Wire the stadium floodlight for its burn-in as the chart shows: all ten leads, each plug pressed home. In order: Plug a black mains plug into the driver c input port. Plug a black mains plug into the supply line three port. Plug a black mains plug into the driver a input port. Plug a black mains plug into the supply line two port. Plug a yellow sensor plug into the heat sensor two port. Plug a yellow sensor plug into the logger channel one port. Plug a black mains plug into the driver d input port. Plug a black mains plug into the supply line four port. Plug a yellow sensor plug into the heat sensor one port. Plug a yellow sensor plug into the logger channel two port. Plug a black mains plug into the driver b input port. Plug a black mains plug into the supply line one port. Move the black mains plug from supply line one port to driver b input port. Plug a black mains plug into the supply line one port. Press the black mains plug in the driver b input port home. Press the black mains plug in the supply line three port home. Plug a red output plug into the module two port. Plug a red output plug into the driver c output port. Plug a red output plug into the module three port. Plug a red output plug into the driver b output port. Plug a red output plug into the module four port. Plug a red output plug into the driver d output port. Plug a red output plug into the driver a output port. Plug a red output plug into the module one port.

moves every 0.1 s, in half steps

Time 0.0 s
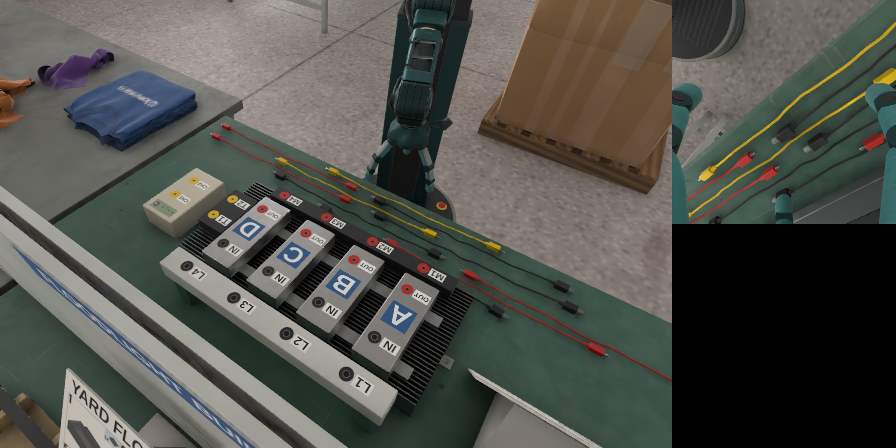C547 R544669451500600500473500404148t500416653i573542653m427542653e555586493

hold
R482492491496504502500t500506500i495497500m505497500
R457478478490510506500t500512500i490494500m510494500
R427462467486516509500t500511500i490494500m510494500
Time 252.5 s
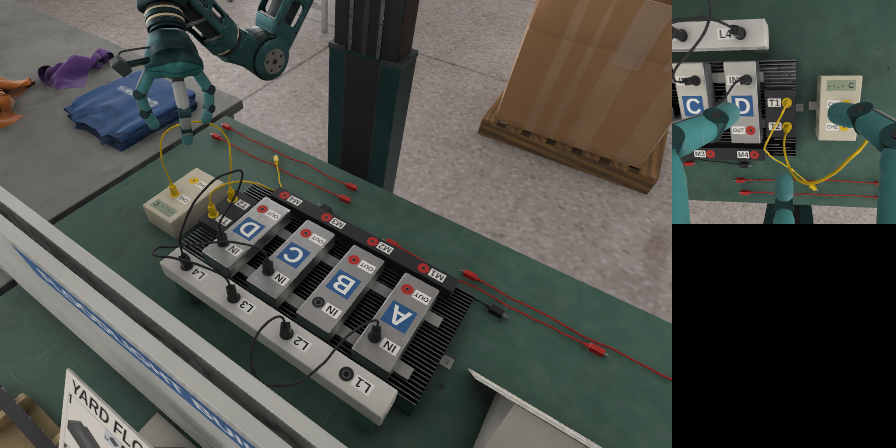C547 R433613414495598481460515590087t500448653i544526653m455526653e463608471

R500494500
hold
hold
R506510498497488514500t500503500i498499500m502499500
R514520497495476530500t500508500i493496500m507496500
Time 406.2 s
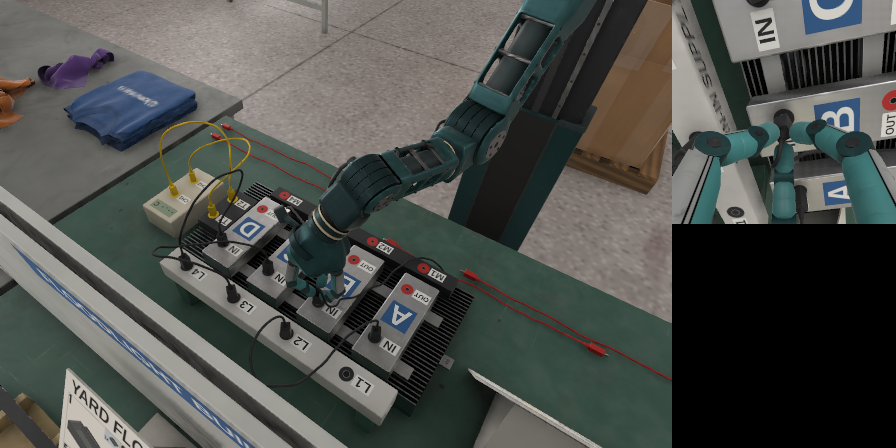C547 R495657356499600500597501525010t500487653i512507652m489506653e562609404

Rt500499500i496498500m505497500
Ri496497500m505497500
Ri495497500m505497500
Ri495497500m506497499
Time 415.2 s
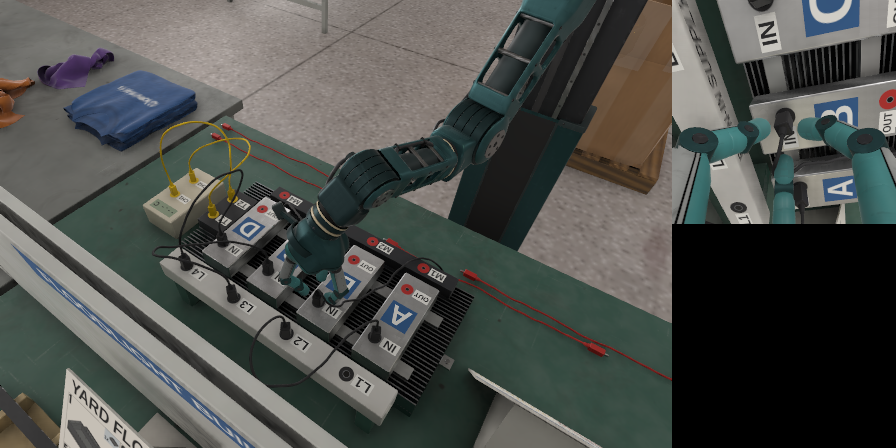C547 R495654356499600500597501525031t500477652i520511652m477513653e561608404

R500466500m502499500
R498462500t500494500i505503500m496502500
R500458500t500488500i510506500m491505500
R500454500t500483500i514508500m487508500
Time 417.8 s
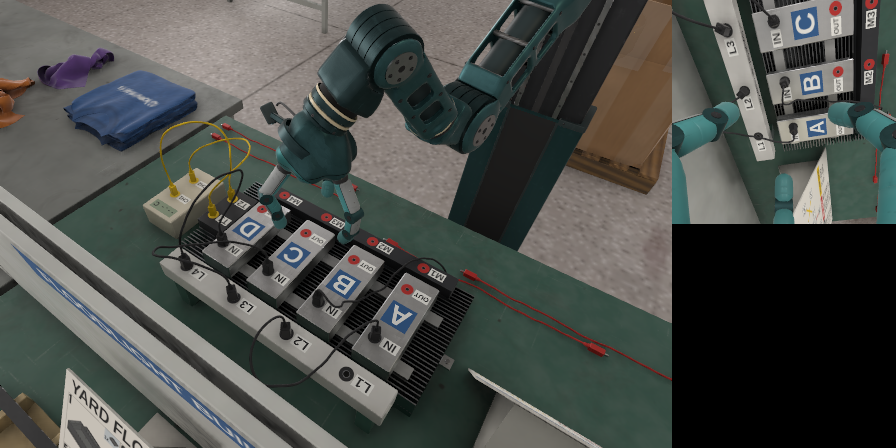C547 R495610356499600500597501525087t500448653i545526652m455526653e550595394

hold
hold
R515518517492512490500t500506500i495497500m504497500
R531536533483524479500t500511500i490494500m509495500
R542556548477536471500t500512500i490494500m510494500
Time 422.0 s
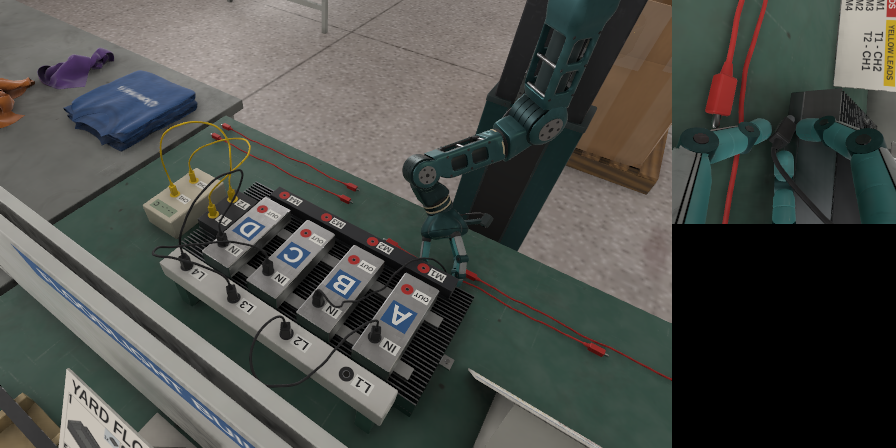C547 R565689382511558419433444451026t500478652i519511652m481511652e607624440

R501502484508482504500
R500500490504488504500
hold
R500500500500500500500
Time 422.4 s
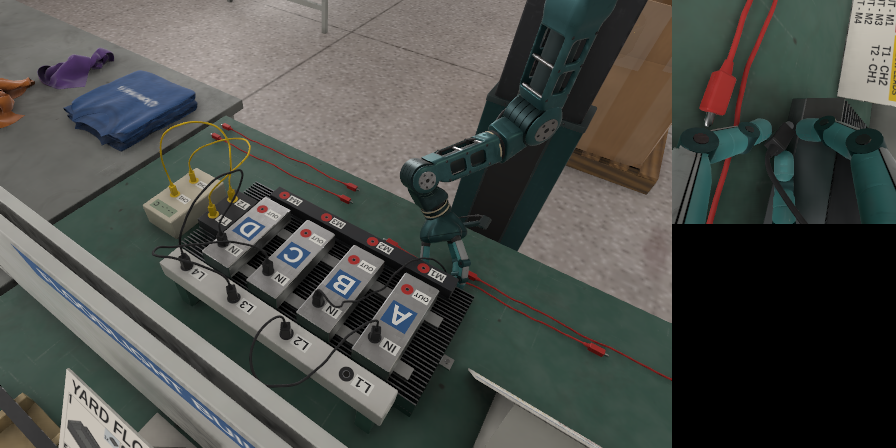C547 R566689380515560422438444445026t500479652i519511652m481511652e604624439

Rt500502500i498499500m502499500
Rt500504500i497498500m504498500
Rt500504500
Rt500504500i496498500m504498500
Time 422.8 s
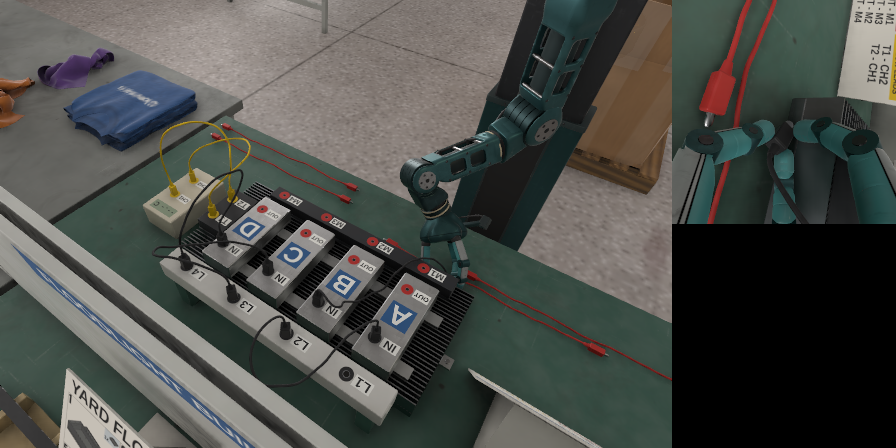C547 R566689380515560422437444445020t500482652i516509652m484509653e604624439

Rt500499500i496498500m499500500
Rt500499500
Ri496498501
Ri496498500
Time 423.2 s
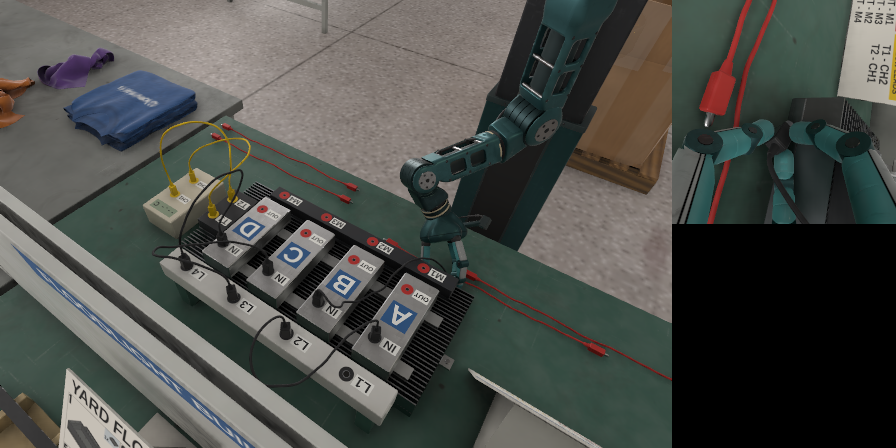C547 R566689380515560422437444445019t500481653i513507652m483510653e604624439

Ri496498500
Ri495497500
Ri495497500
Ri495497500
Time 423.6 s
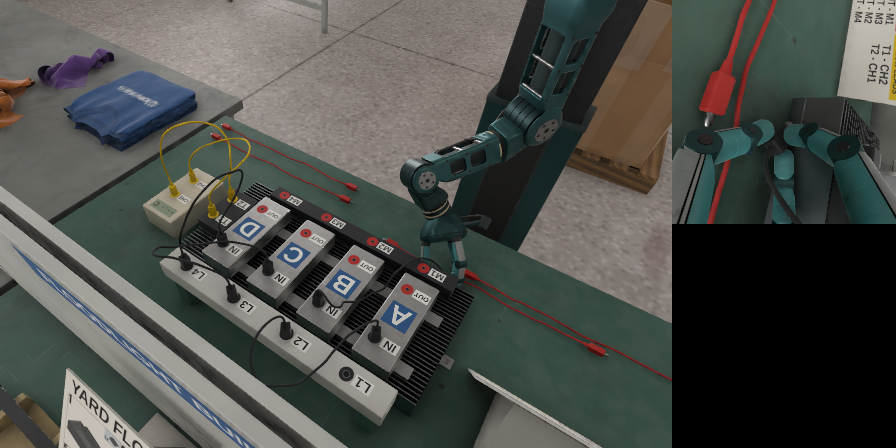C547 R566689380515560422437444445015t500481653i507504653m483510652e604624439

Rt500502499i497498498m503498499
Rt500506498i495497496m507496497
Ri495497496m507496497
Rt500506498i495497497m507496497
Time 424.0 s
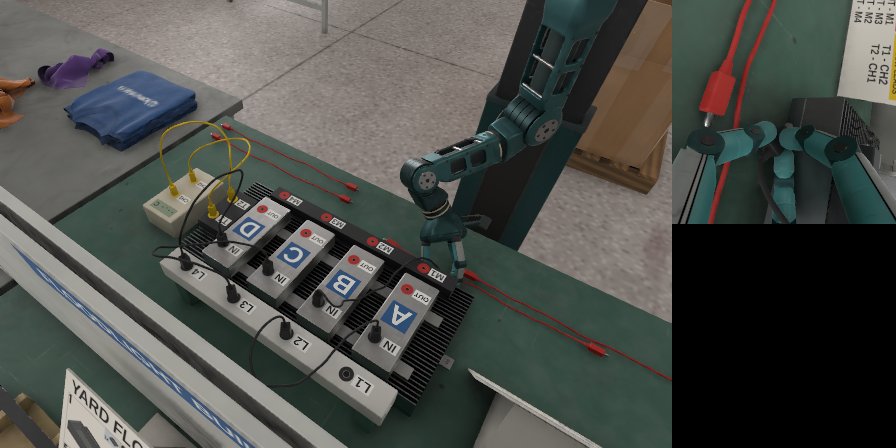C547 R566689380515560422437444445009t500483652i504502651m485509652e604624439

hold
R500498502m507496497
R500492504
R502482510m508496496
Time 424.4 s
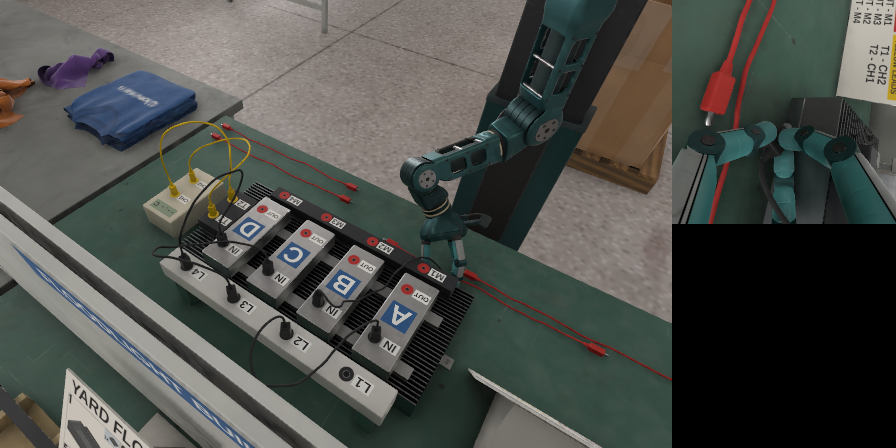C547 R566688381515560422437444445008t500484652i503502651m485509652e605624439

R501472516t500506497i496498497
R501468518
R501470516i496498497
R500480510i494497497m508495496
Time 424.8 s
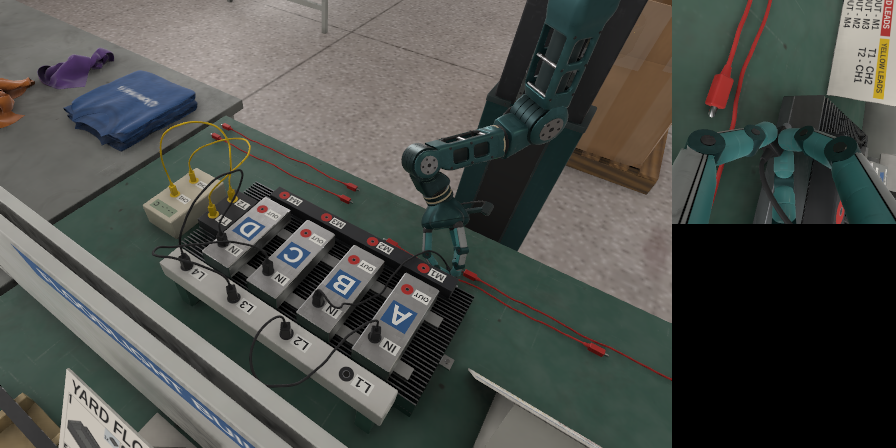C547 R566682384515560422437444445008t500484651i503502650m485508652e607624440

hold
Rt500506498m509495496
Ri494497496
Rt500509496i491495494m512493494
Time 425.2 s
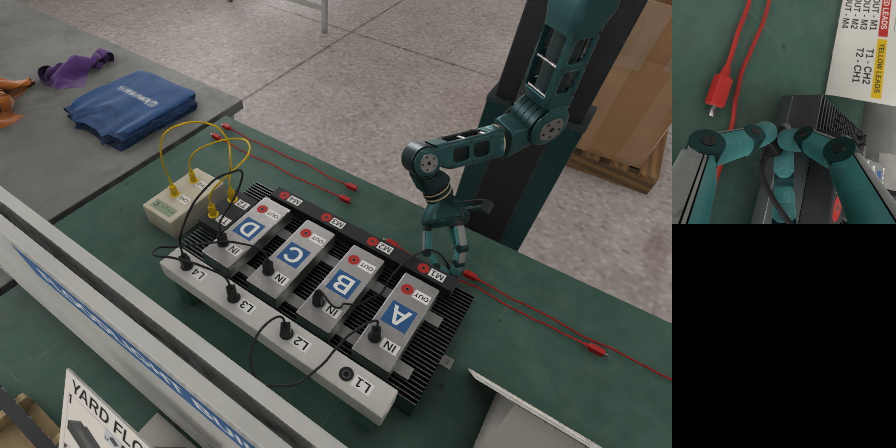C547 R566681384515560422437445445007t500484652i502501650m486508652e608624440

Rt500516492i484491488m520489488
Rt500517491i482490486m522487486
Rt500518491i482490486m522487486
Rt500519490m523487485
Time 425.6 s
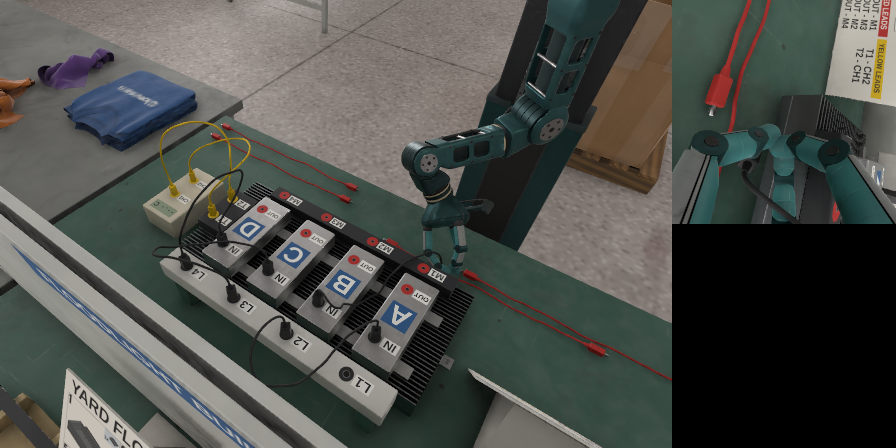C547 R566681384515560422437444445003t500487651i496497645m489506650e608624440

Rt500517491i487492489m521488486
Rt500498502i508505507m498501502
Rt500501502i506503507m500500502
Rt500502501m501499501
Rt500505500i503502504m504498500
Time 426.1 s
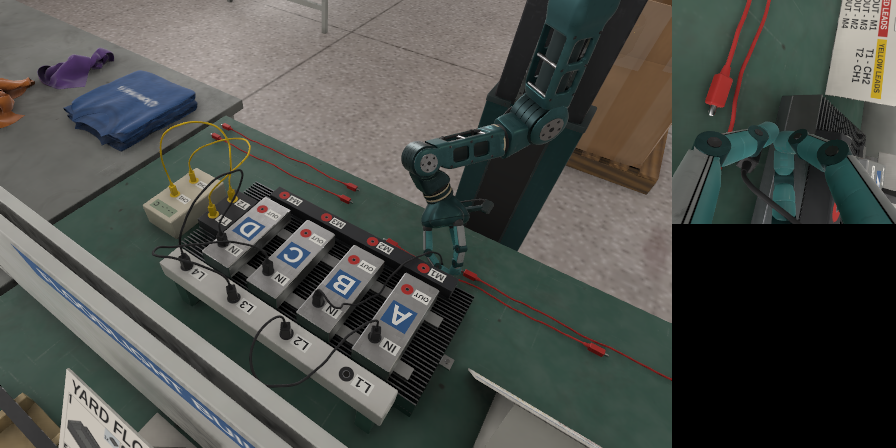C547 R566681384515560422437444445004t500486653i499499650m487507653e608624440

R500510494t500507499m505497500
R500518490t500507499
R500514492t500508499i500500501m506496499
Rt500509498m508496498
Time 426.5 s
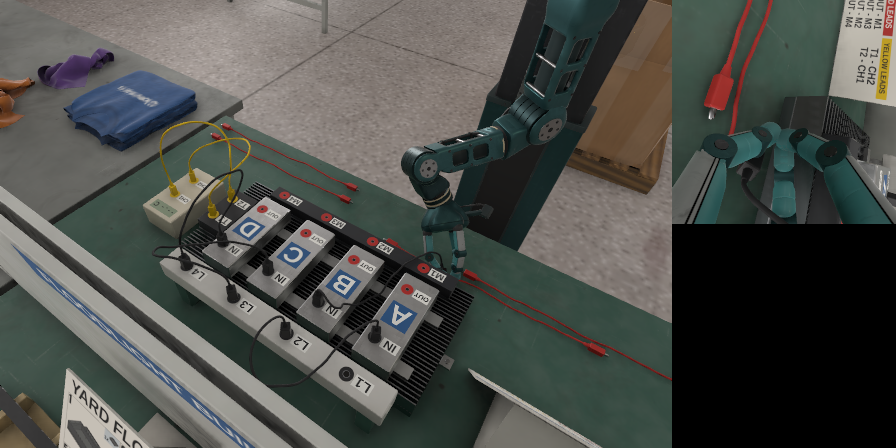C547 R566684383515560422437444445001t500488655i501500652m489506654e607624440

Rt500510498m508495498
Rt500511497m509495498
Rm509495497
Rt500513494i493496496m512493494
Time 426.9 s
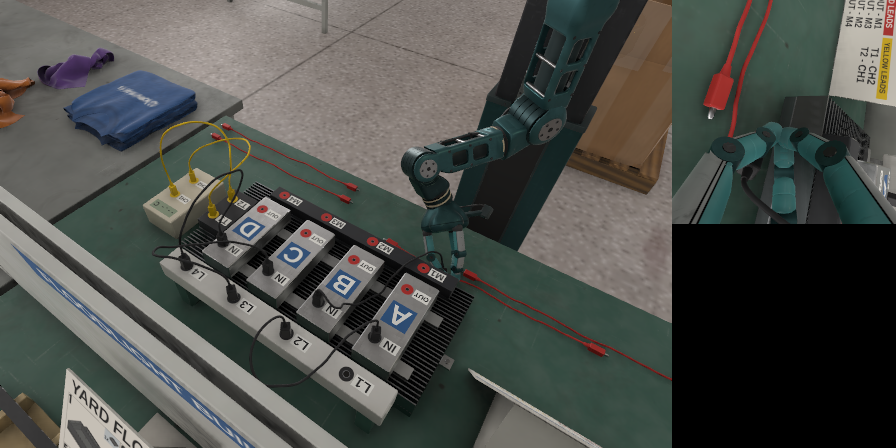C547 R566684383515560422437444445000t500490656i502501654m490505656e607624440

Rt500522488i482490487m522487485
Rt500529482i473484477m531482475
Rt500531480i471483473m533481472
Ri471483474
R500498500498502500500t500529481i472484475m531482474
R500488502492508500500t500518487i483490485m521488483
R498476504484514497500t500499495i504502496m502499494
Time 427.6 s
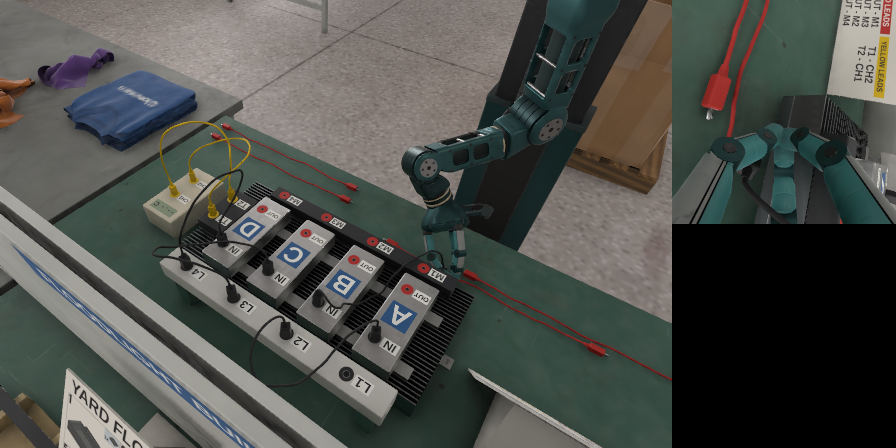C547 R566683383514558420436443448000t500491655i502501653m492504654e608624440

R496468506478520497500t500487497i517510499m489506497
R492464508478522499500t500487499i517510501m489507499
R488464512480524499500
R483466513482526501500
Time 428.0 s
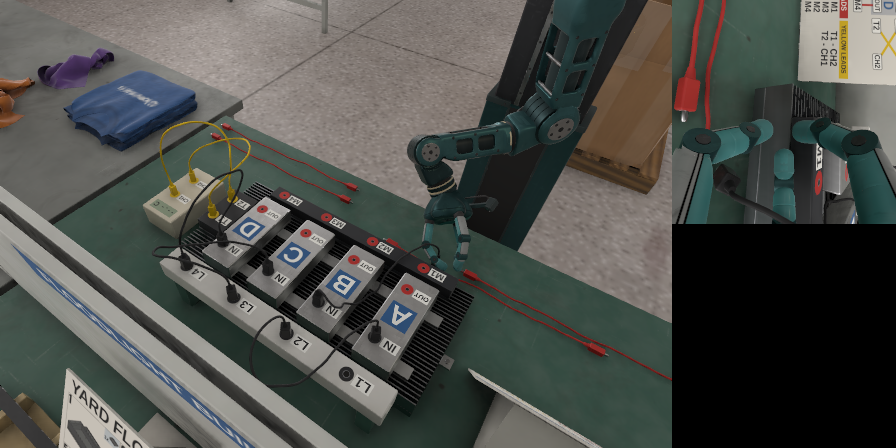C547 R564675385501546411429438467024t500479653i517510652m482510652e614623439

R477470517486530501500
R473472521488530502500
R469474525490530502500
R467478527492530504500
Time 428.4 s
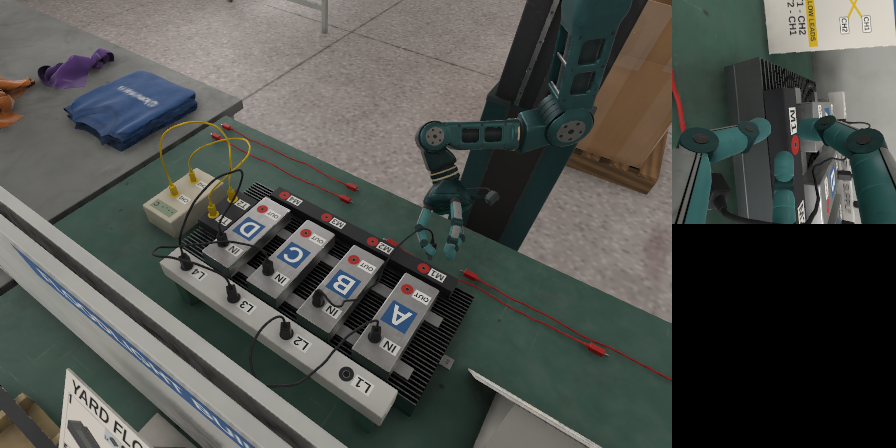C547 R558669389482537409425435489028t500477653i519511652m481511652e619622436

R465484529496526506500
R461490530498522506500
R457494534500516508500
R455498536502514510500
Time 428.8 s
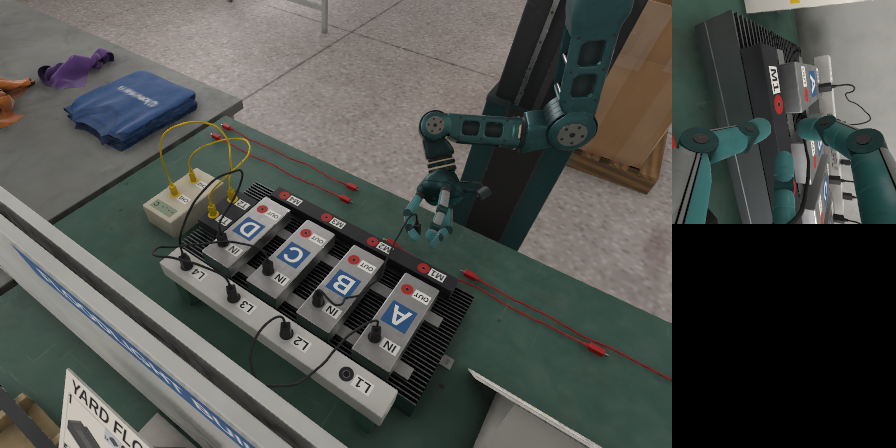C547 R549666395466534412427432502028t500477653i519511653m481511652e619622432

R455502536506512510500
R455504534506510510500
R461504532506510510500
R469504525504508508500
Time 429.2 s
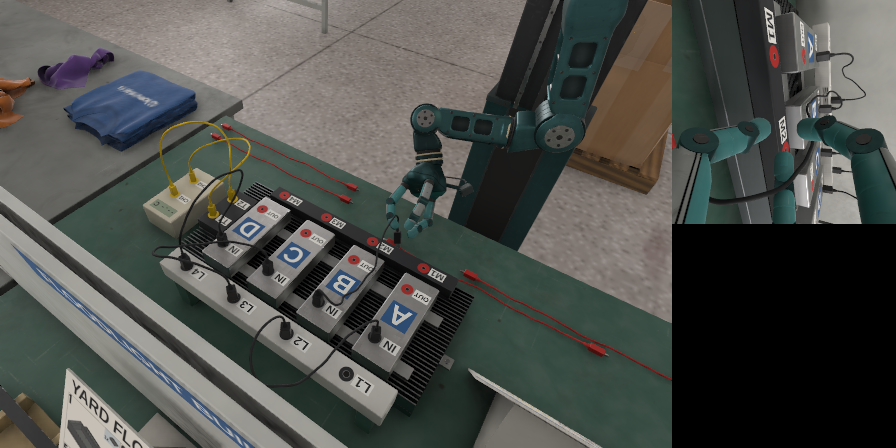C547 R539667403457534416432426505028t500477653i519511653m481511652e615623432

R483500513
hold
hold
hold
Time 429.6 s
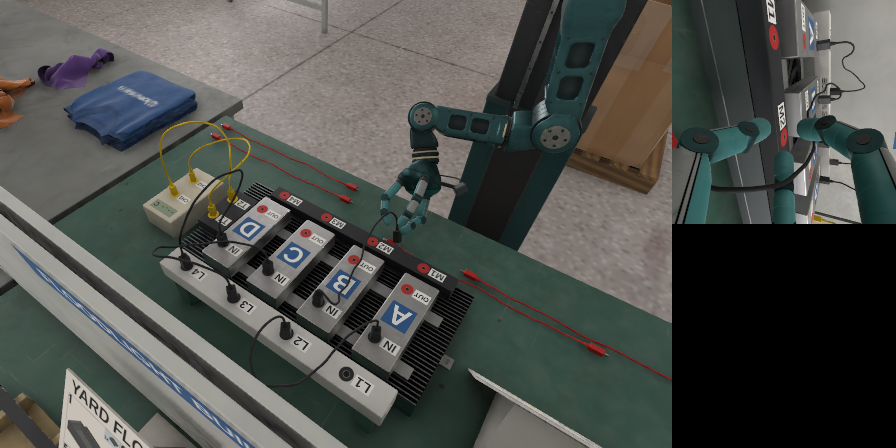C547 R537667404455534417434425506028t500477653i519511653m481511652e613623432

hold
R498500502
R489498514504498508500
R481496525509496516500
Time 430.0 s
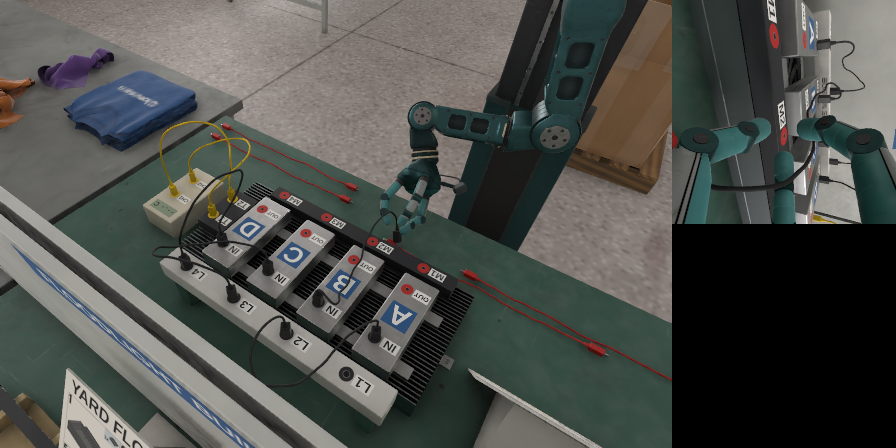C547 R536667405454533418435424505028t500477653i519511653m481511652e613623432

R475498531511498516500
R471500533510504512500
R471504535506514508500
R473508535504520502500t500498500i502501500m498501500
